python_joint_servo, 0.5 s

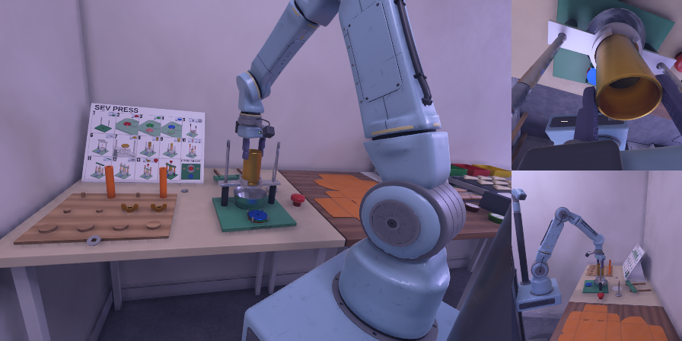R joints 2 20 0 113 -15 55 -24, 500 -13 184, 0 0 -100, 14 -99 0, 55. Torso joints 450. Base. Camera -34 405 351, 72 -62 -30, -62 -77 10
arm.servo_j([0.030, 0.352, 0.002, 1.969, -0.256, 0.955, -0.420])
arm.gripper.move(0.055)
torso.move(0.450)
base.move(0.000, 0.000, 0.000)

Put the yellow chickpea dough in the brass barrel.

arm.servo_j([0.041, 0.357, 0.005, 1.965, -0.247, 0.955, -0.434])
arm.gripper.move(0.046)
